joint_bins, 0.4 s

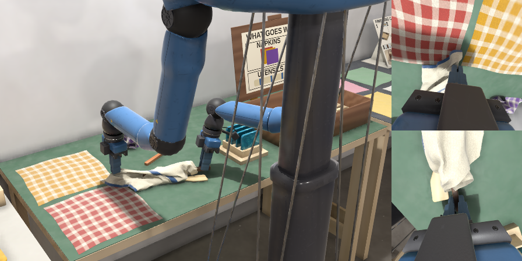R joints -19 -5 93 10 -80 -53, 400 -69 830, 7 20 -98, 94 -33 0, 12. L joints 1 10 81 0 -86 89, 521 222 861, 10 0 -100, 100 0 10, 2. Torso joints 797. Base. Camera -818 840 1678, 74 -53 -42, -59 -81 -1

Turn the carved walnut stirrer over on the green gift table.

128 128 128 128 128 128 1 136 132 125 129 127 120 8 128 128 128 128
